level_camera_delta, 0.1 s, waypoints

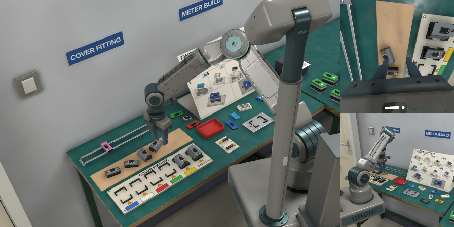R -131 1106 1208, 0 100 0, 72 0 -69, 47. Base. Camera 1174, -5 63 78, 100 8 0

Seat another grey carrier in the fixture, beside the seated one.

R480518520500468500500 B500500500
